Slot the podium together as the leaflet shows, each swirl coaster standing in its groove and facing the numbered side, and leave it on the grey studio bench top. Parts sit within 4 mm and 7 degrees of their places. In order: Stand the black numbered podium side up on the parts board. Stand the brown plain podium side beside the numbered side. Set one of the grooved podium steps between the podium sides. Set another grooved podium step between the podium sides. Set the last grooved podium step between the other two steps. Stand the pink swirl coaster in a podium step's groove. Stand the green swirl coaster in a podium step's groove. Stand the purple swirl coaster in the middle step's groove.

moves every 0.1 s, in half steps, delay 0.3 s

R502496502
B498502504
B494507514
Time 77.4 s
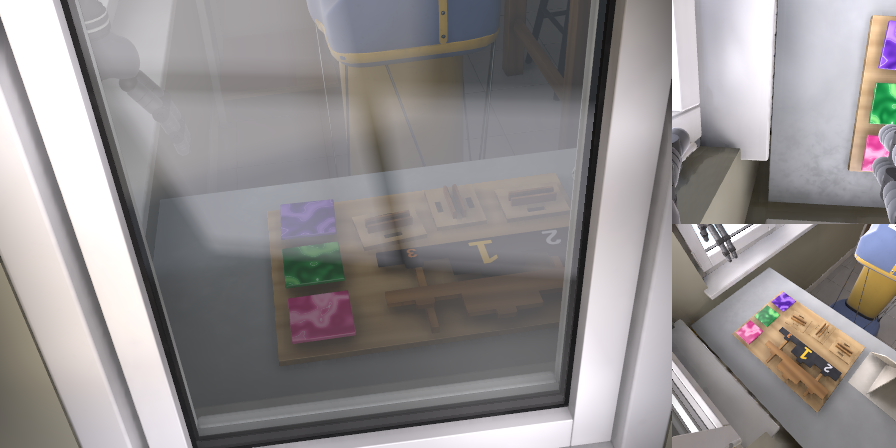C538 R406666515500600500600500510152t500408677i515590678m485590678e383566623

B489514527
B483521540
B478527551
B474531561
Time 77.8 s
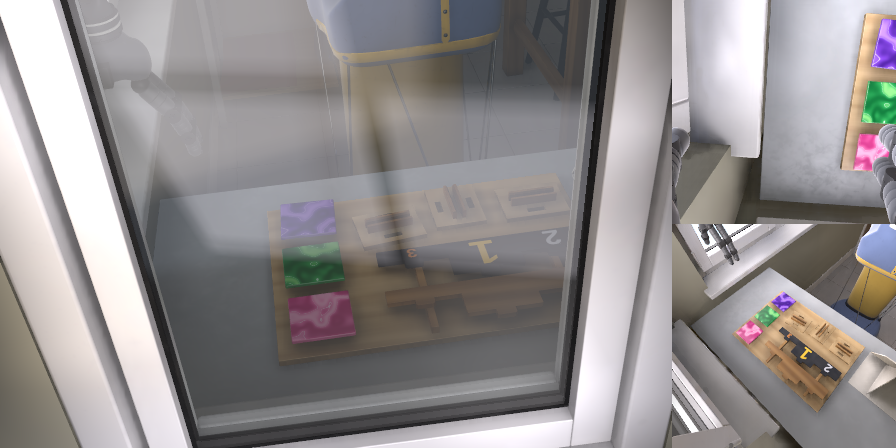C538 R413666513500600500599500512152t500408677i515590678m485590678e386566622

B470534569
B468536573
B468538575
B468537575
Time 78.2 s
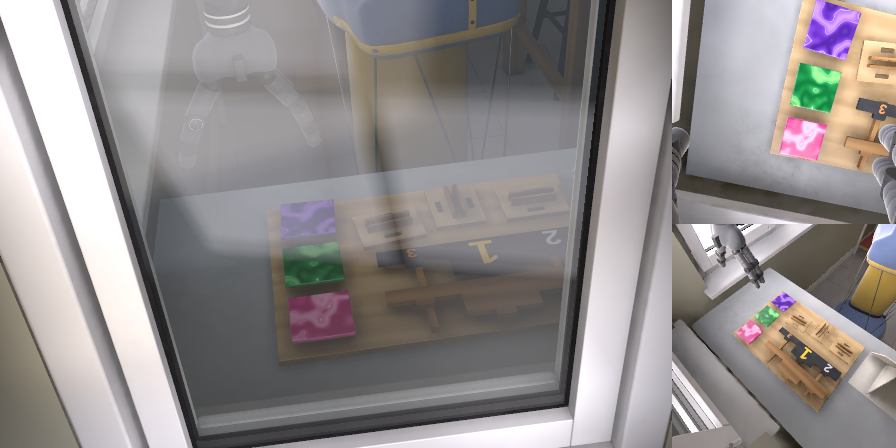C538 R461665510500600500596500529152t500408677i515590678m485590678e413566613

B469535571
B473532564
B477529556
B481523545
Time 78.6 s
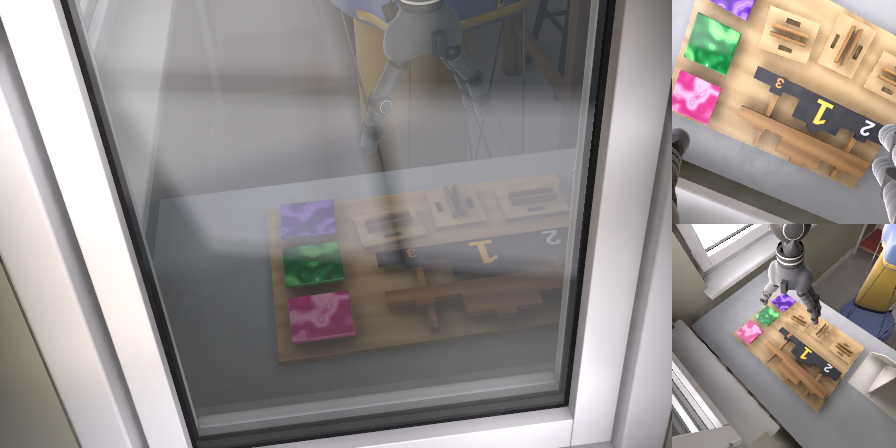C538 R523665518499600500587500549152t500408677i515590678m485590678e454566608

B486517532
B492510519
hold
hold
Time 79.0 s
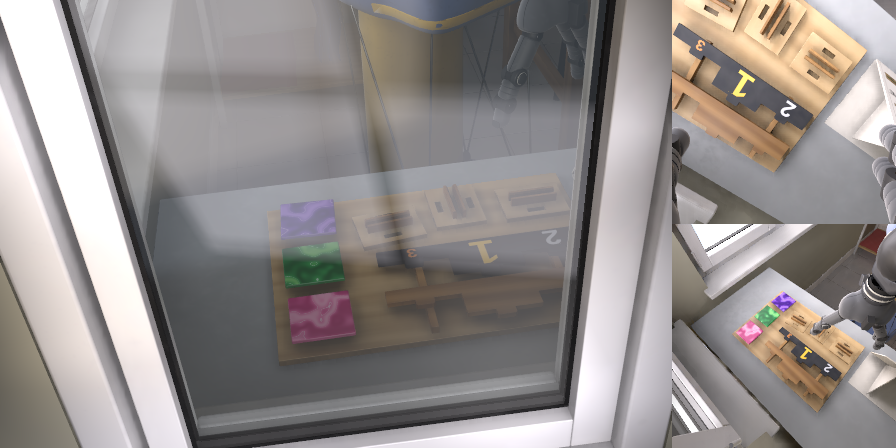C538 R565665531499600500579500562152t500408677i515590678m485590678e485566610

R500498503
hold
hold
hold
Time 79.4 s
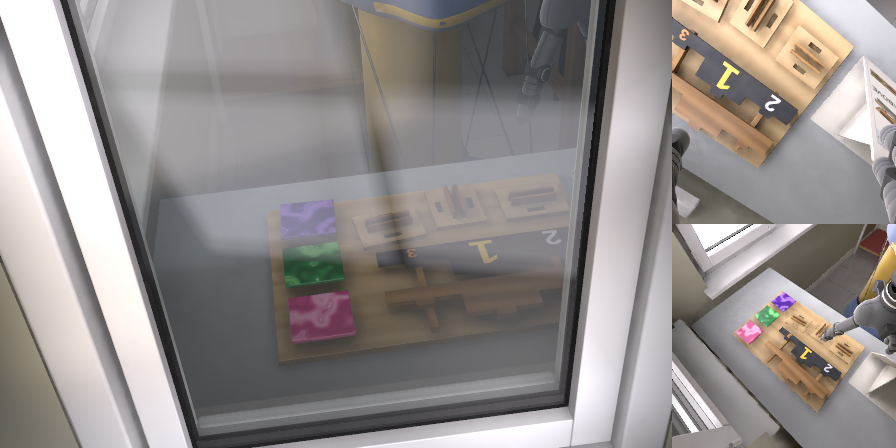C538 R570666533500600500577500563152t500408677i515590678m485590678e491567611

hold
hold
R500496503 E494500
E472498
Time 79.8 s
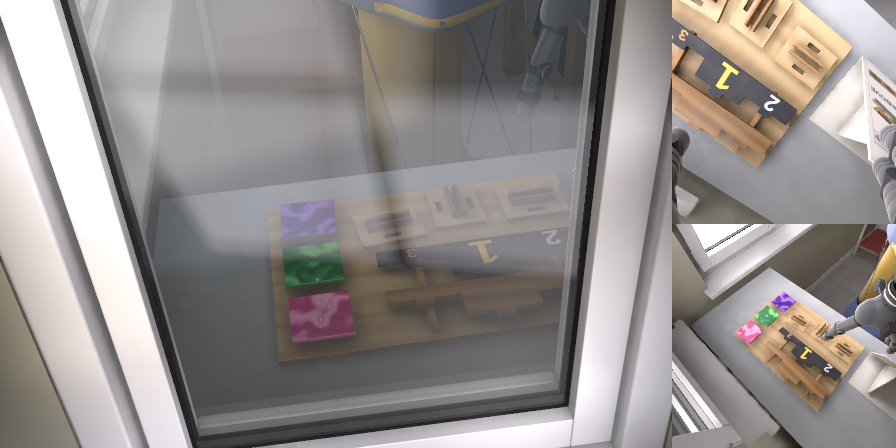C538 R570665534500600500577500563152t500408677i515590678m485590678e491566611

E440497
E407495
E382494
E371493
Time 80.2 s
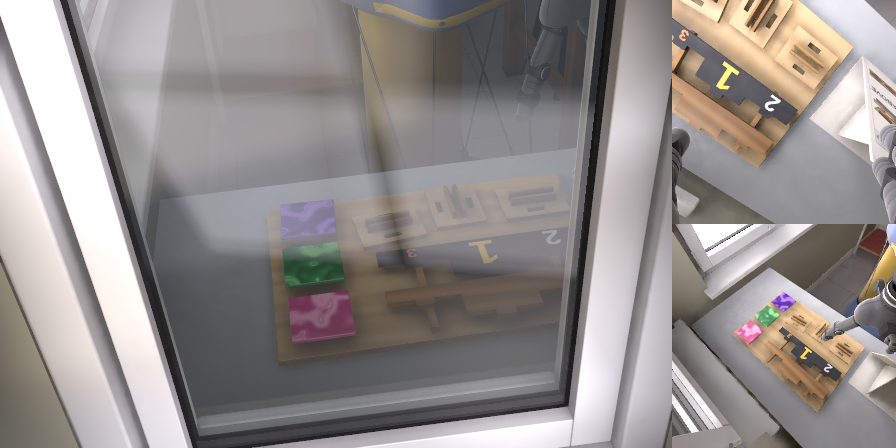C538 R570665534500600500577500563152t500408677i515590678m485590678e491566611

E375493
E395494
E428496
hold
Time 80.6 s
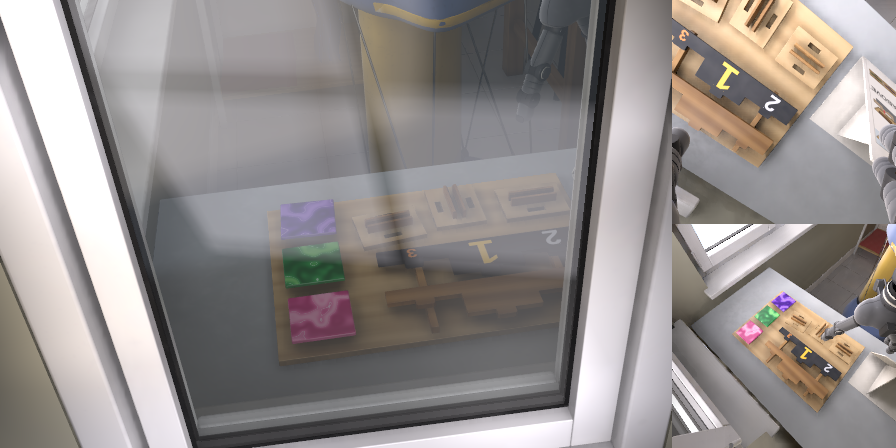C538 R570665534500600500577500563152t500408677i515590678m485590678e491566611

hold
hold
hold
hold
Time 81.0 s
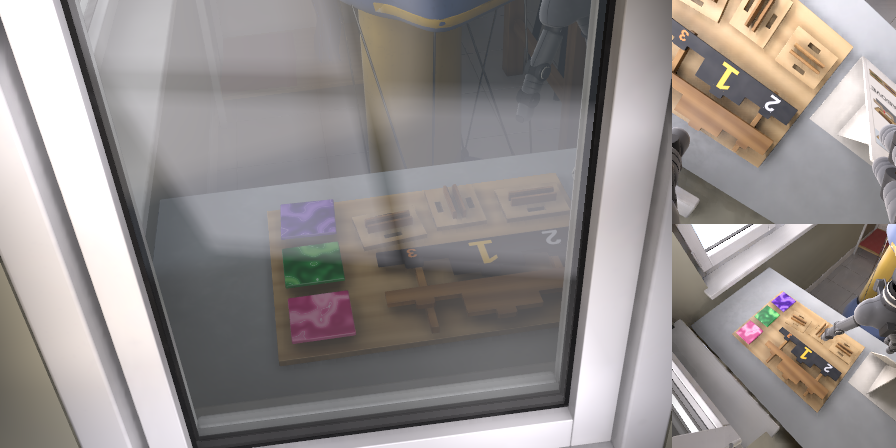C538 R570665534500600500577500563152t500408677i515590678m485590678e491566611

hold
Rt500501500i500499500m500499500
R498500502498496500500t500509500i500491500m500491500
R496502500498490500500t500512500i500488500m500488500
R494506499496480500500t500511500i500489500m500489500
R490510497494470499500t500504500i500501500m500501500
R485516494492460501500t500503502i500498501m500498501
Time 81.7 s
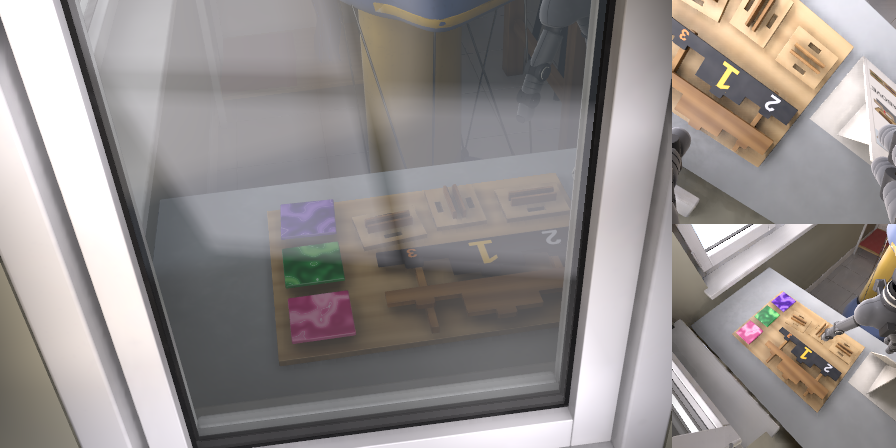C538 R570666533500600500577500564152t500411677i515587679m485587679e491566611

R481520490490450501500t500498499i500497499m500497499
R481524488488442503500t500501499i500497499m500497499
R478524486486438503500t500502499i500498499m500498499
R477526488486438505500t500505501i500497501m500497501e470510501
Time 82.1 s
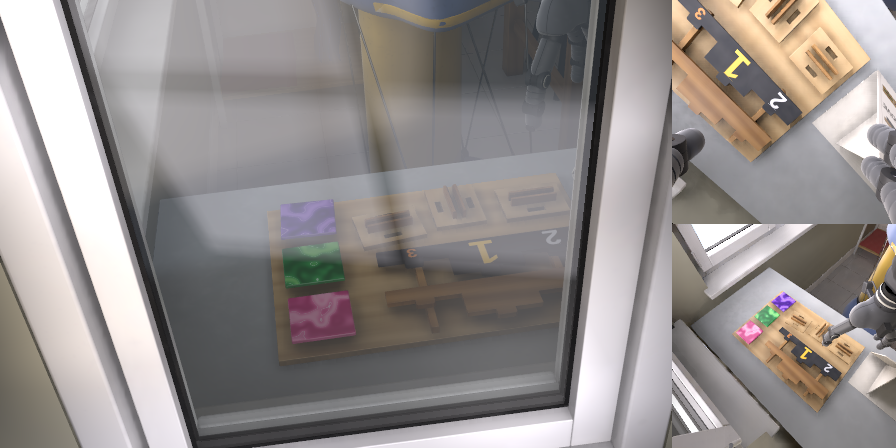C538 R568669532500600496561503579137t500421678i515580679m485580679e488566612

R475526489486438505500t500513502i500490502m500490502
R476526486487436507500t500501500i500498500m500498500
R476528486485436510500t500505500i500495500m500495500
R478528486485438512500t500494499i500504499m500504499
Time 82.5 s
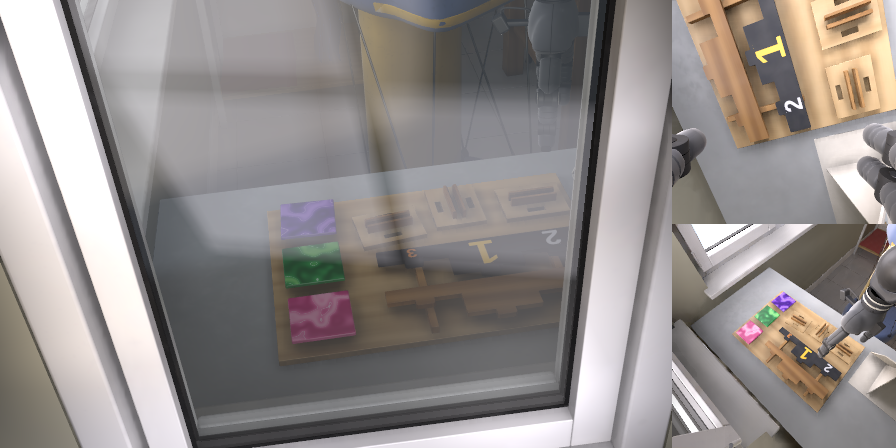C538 R563675528501599488520512597130t500423677i515576678m485576678e483566613

R477526488485438512500t500496499
R477526488485438514500
R474528487486438516500
R474528487484438518500e484508500
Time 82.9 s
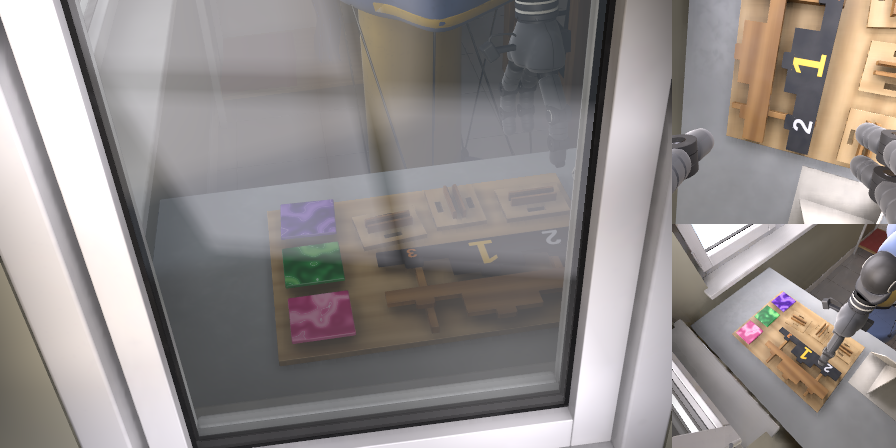C538 R558682524502598479472521594120t500428678i515570679m485570679e478566615

R476526486484440518500
R476528486484440520500
R476530486484440522500
R476532486484442522500
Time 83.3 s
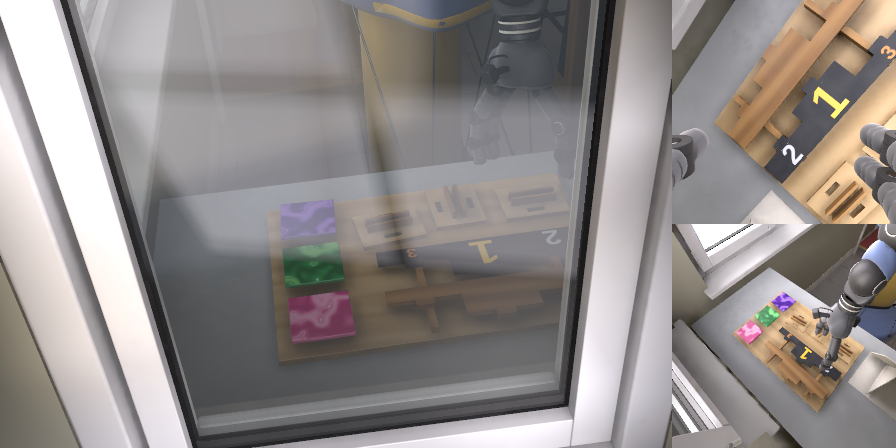C538 R553688520503595470430524568127t500424677i515574678m485574678e475565616

R477538488484442524500
R477544488486446524500
R479550488486452522500
R483556492488460519500
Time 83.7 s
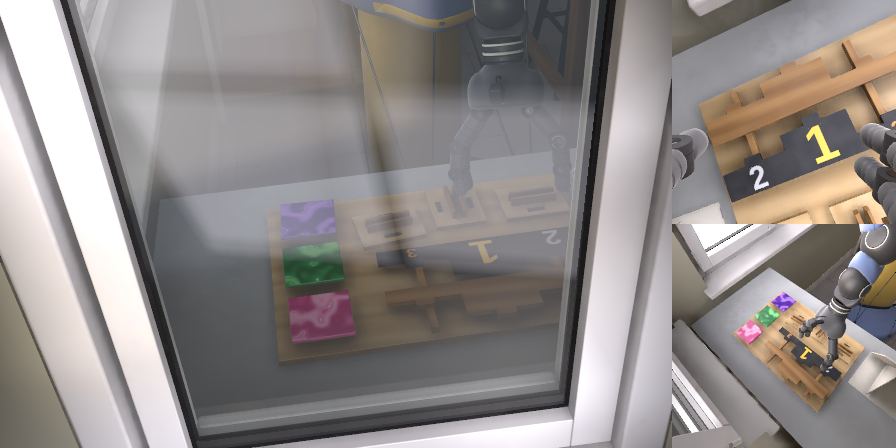C538 R547696517504592461405515527128t500424677i515574678m485574678e473565617

R485562495492468515500
R492566497493480509500
R494566501496490504500
R498552502498496502500
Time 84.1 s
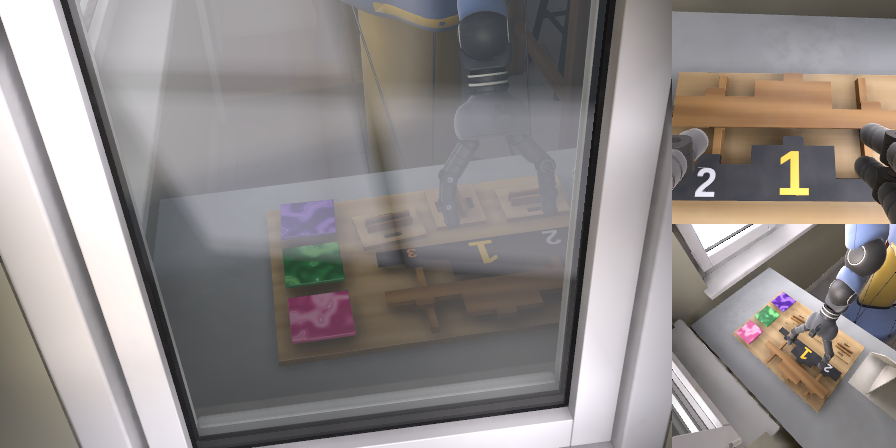C538 R543707513504589454400499490128t500424677i515574678m485574678e475567615

R500534504
R500514504
hold
hold
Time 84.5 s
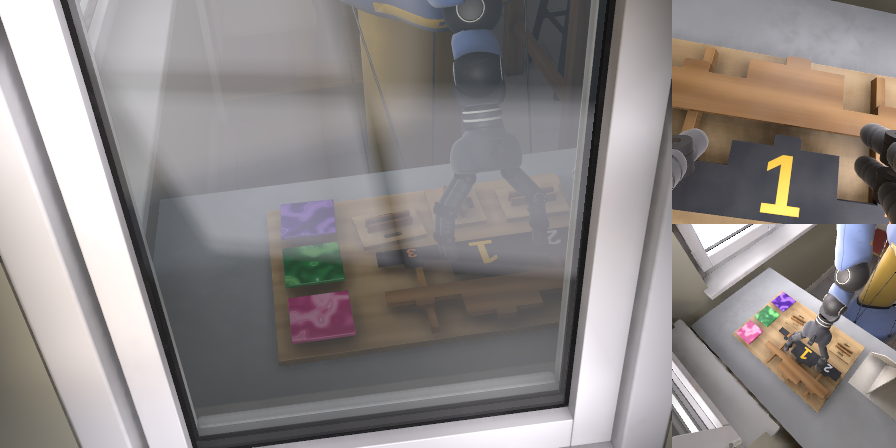C538 R542721512504588452402494480128t500424677i515574678m485574678e477573610

hold
hold
R502494504
hold
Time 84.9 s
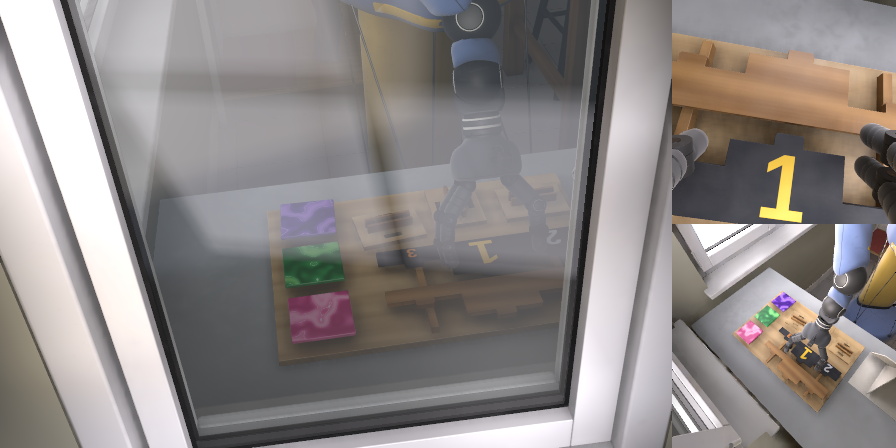C538 R542724513504588452402494480128t500424677i515574678m485574678e477574609

R502492504
hold
hold
hold
R496506502
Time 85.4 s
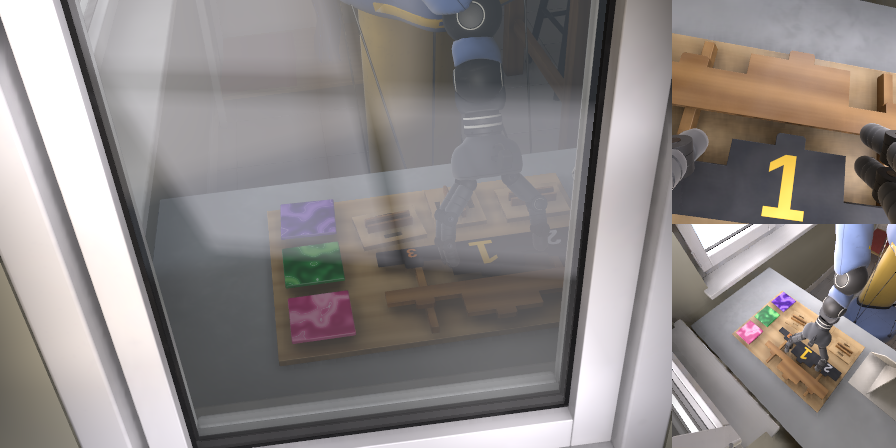C538 R542723513504588452402494480128t500424677i515574678m485574678e477574609

R492514503
R490520501
R492522501498500502500
R496522502
R500516504
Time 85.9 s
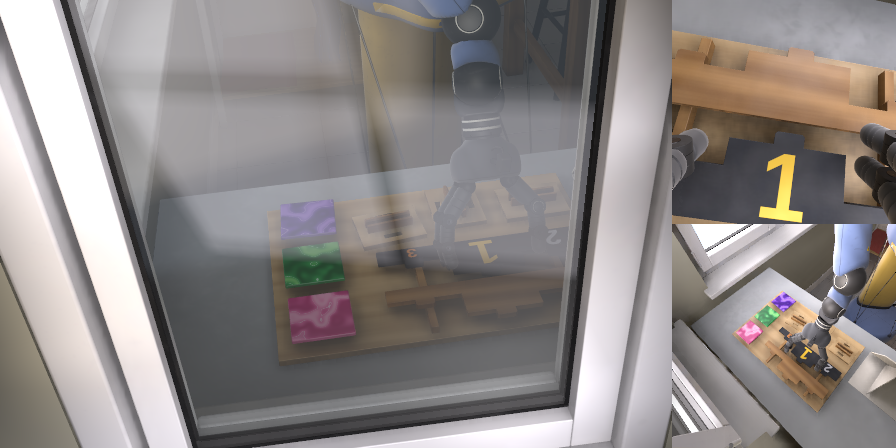C538 R541725513504588452402494480128t500424677i515574678m485574678e477575609

R500506504
hold
hold
R500498502t500502500m500488502
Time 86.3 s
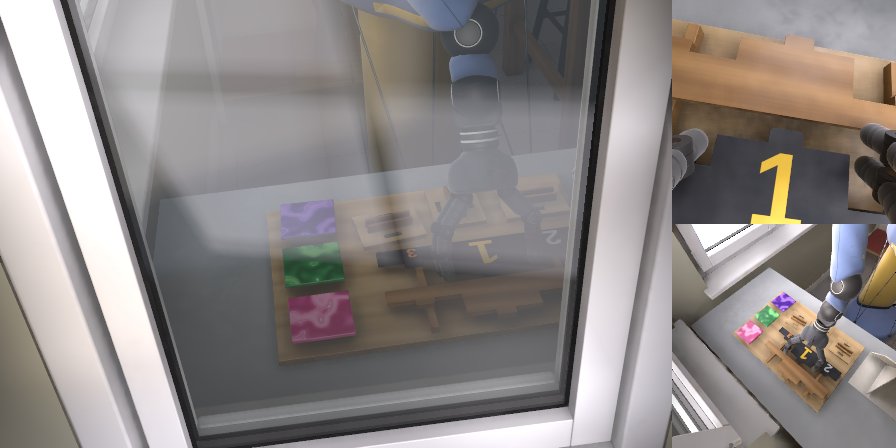C538 R540730513503587452402493480128t500424677i515574678m485574678e478577607

Rt500508501
Rt500514503m500488502
Rt500514503m500488501
Rt500514502m500488501
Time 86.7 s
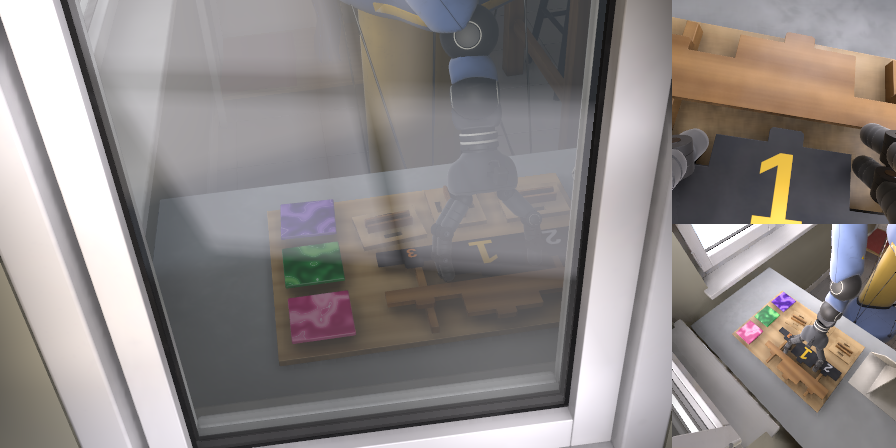C538 R540731513504587451402493480124t500425677i515574678m485569679e478578607

Rt500514502m500488501
Rt500514502
R500496502500500500500t500514502
Rt500514502
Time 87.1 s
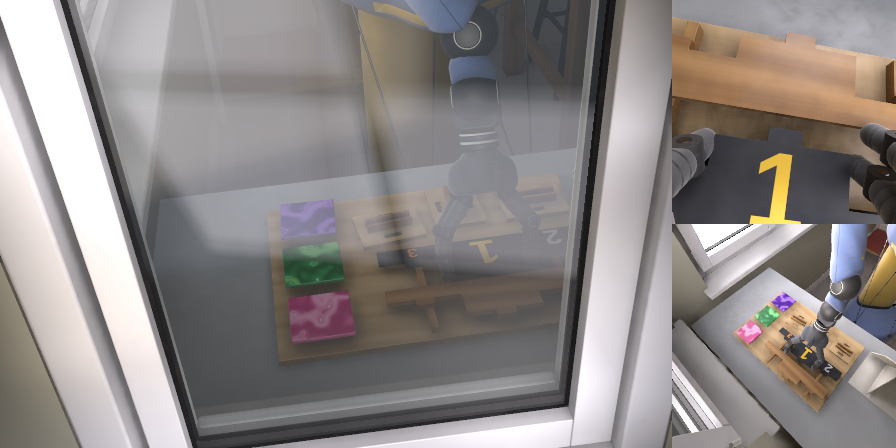C538 R540731513504587451402493480115t500432679i515574678m485565680e478578606

Rt500514502
hold
hold
R499486506496500500500
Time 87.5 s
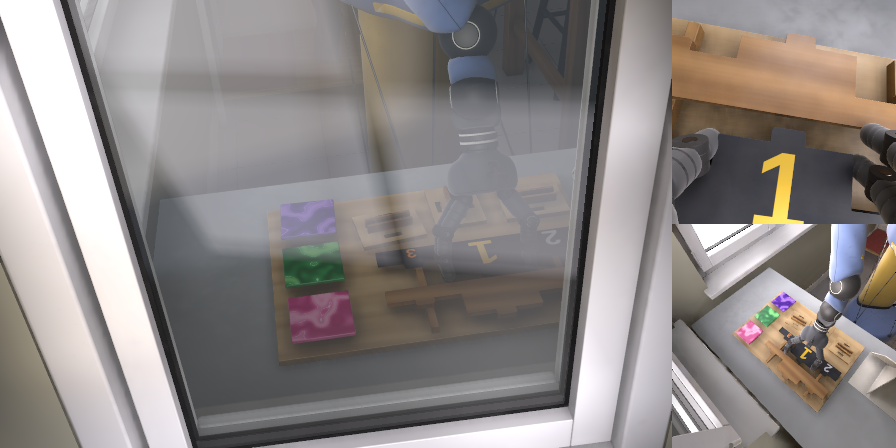C538 R540730513504587452402494480113t500435680i515574678m485567680e478578607

R499474508490500501500
R499462514486500499500
R498454520484500500500
R497454526484500500500
R499456530482500500500
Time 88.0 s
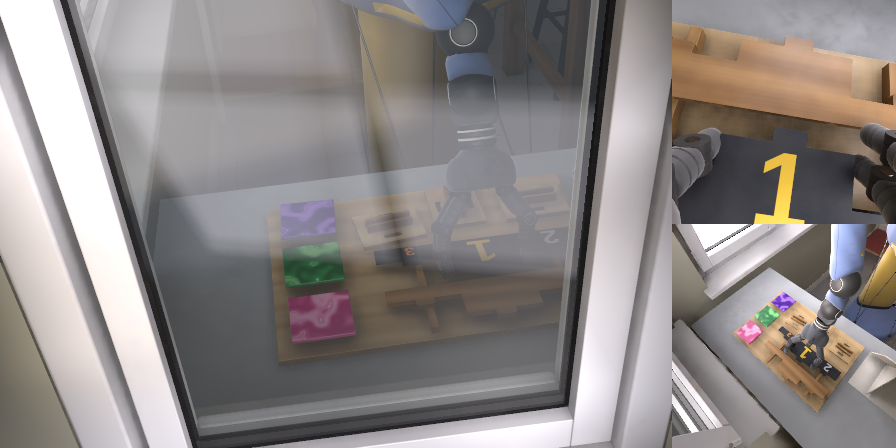C538 R540728513505586449402494480113t500436681i515574678m485569680e476577608

R498462534482500498500
R496466541480500498500
R496462543480500498500
R496458543478500498500
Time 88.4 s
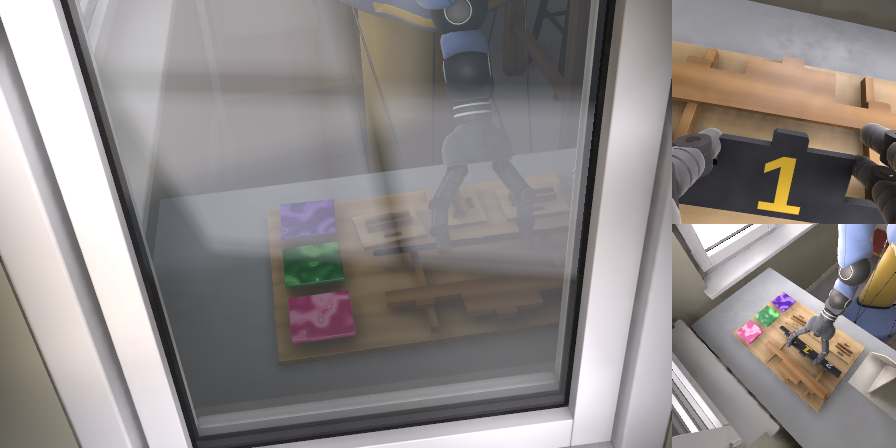C538 R540719518505579439402492481112t500437681i515574678m485569680e471572613

R497462532482502498500
R498472522488502499500
R501486512494500499500
R501494506
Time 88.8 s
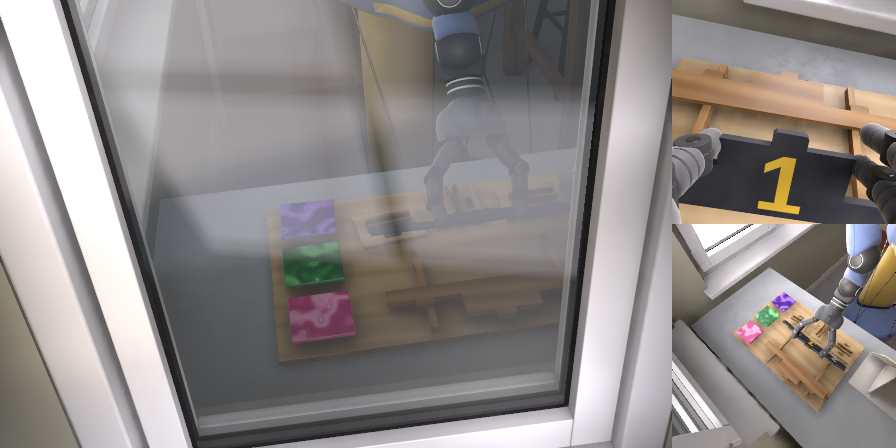C538 R539712526507568427402491482112t500437681i515574678m485569680e466568618

R498496502500500500500
hold
R502494502
R497492492496500500500
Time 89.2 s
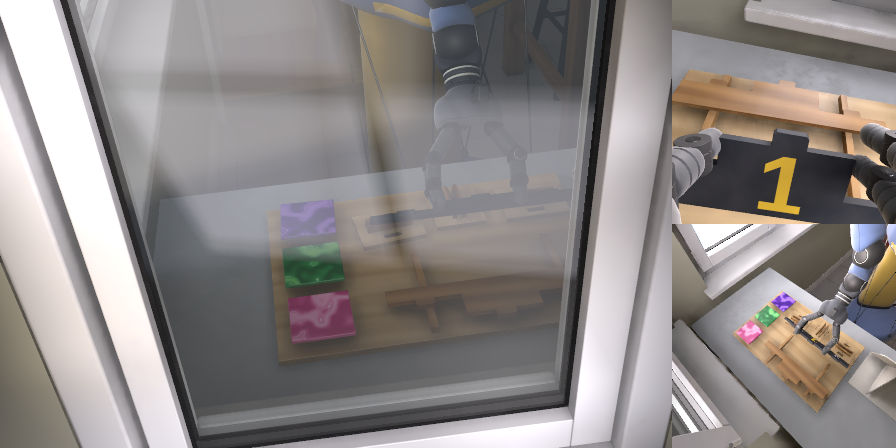C538 R538708528507564424402491483112t500437681i515574678m485569680e464567620

R490486477490500499500
R481480454482500498500
R473474434474500497500
R467476417467498495500
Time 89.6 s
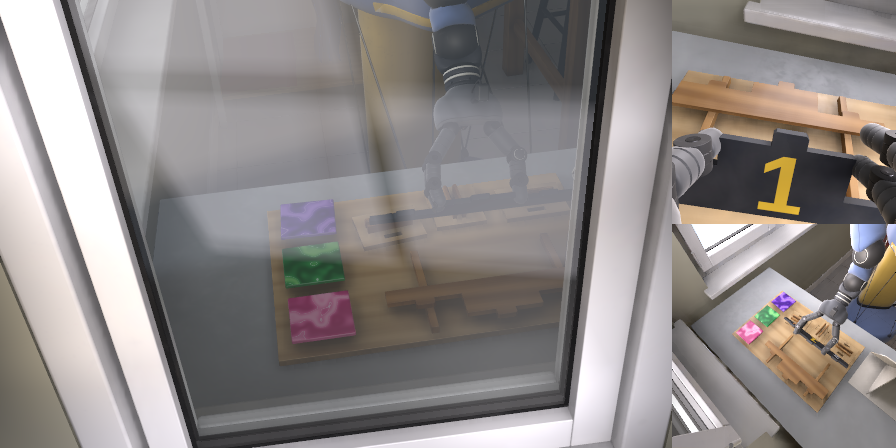C538 R538708527507563423402490483112t500437681i515574678m485569680e464567620

R462480407465498494500
R460492406463500494500e473566471
R462502407461500496500e498566460
R468514421465498496500e503576455
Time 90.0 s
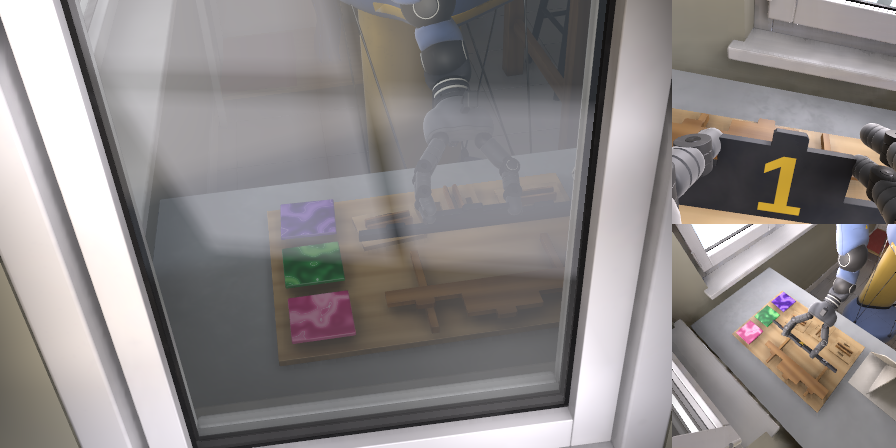C538 R533704513508549413402489484112t500437681i515574678m485569680e457574618

R471520435471498495500e519568454
R472522443476500497500
R479526450478498498500
R481534456478498498500
